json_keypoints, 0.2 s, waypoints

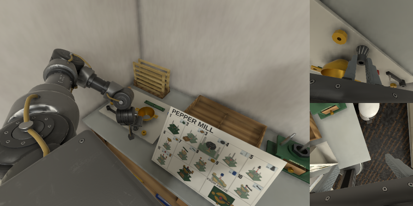R 516 -367 1165, 0 0 -100, 0 -100 0, 110. L 399 469 875, 35 26 -90, -59 80 0, 21. Base. Head 42 44. Camera 111 55 1521, 53 48 -70, 67 -74 0
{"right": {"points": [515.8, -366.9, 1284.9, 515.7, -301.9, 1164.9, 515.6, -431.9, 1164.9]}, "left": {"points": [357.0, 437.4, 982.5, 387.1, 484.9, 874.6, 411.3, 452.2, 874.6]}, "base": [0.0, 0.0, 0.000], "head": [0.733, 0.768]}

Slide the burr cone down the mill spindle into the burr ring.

{"right": {"points": [515.4, -366.5, 1285.3, 515.3, -301.5, 1165.3, 515.3, -431.5, 1165.3]}, "left": {"points": [357.0, 437.6, 990.7, 393.3, 476.7, 882.8, 405.2, 460.6, 882.8]}}
